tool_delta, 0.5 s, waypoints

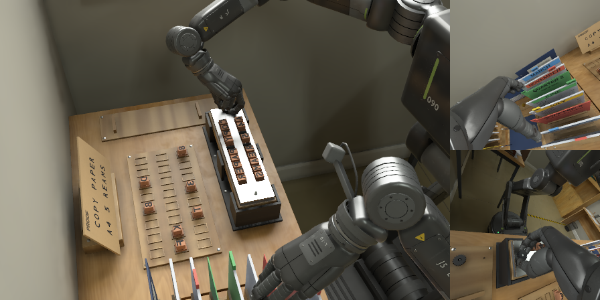R 8 920 962, 0 100 0, 94 0 -33, 15, tips 16 33 123, 24 62 124, 8 63 125, -10 43 56, -22 42 51. L 105 691 344, 0 100 0, 93 -1 37, 96, tips 15 12 123, 21 -106 124, 4 -106 125, -13 -107 122, -28 -104 102. Base. Camera 1015, 0 75 66, 100 -1 0

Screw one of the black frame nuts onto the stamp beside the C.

R502501500500500630485t505535482i497483493m498481491r500500500l500500500 L500500500 B500500500
